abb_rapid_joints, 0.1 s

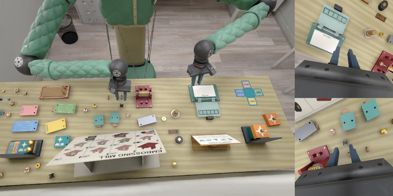R joints 58 35 -75 124 -133 100 85, 634 -42 885, 32 -4 -95, -10 -99 1, 32. L joints 51 76 -60 135 -119 85 70, 584 380 951, 30 8 -95, 21 -98 -1, 25. Torso joints 697. Base. Camera 1026 57 1722, -42 5 -91, 5 100 4
T_ROB_R: MoveAbsJ [57.8,34.8,-74.5,124.0,-133.4,100.4,85.3], vmax, fine, tool0;
T_ROB_R: g_MoveTo 32.2;
T_ROB_L: MoveAbsJ [51.1,75.8,-60.2,134.9,-119.4,84.7,69.6], vmax, fine, tool0;
T_ROB_L: g_MoveTo 25.5;
Set_torso [696.9];
Set_base [0.0,0.0,0.0];

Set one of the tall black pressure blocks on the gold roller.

T_ROB_R: MoveAbsJ [56.3,35.1,-74.8,122.9,-135.1,99.0,86.8], vmax, fine, tool0;
T_ROB_L: MoveAbsJ [51.0,75.8,-60.2,134.9,-119.4,84.6,69.5], vmax, fine, tool0;
